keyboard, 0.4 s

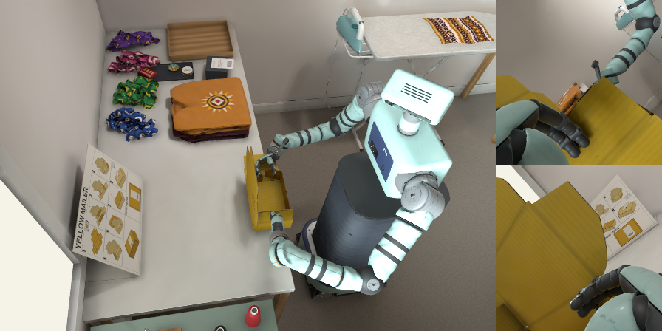R 127 1297 903, 13 -3 -99, -99 -8 -13, 44, tips 17 8 107, 18 65 106, 7 65 105. L 151 1259 651, -5 91 42, 11 42 -90, 31, tips 12 -17 104, 18 -61 105, 3 -61 105. Base. Camera 1368, 3 81 59, 100 -4 0

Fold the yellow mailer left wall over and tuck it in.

R> a2 f1 j1 x9 thumb 0 4 -1 index 0 -5 -1 middle 0 -6 0 L> middle 0 -1 1
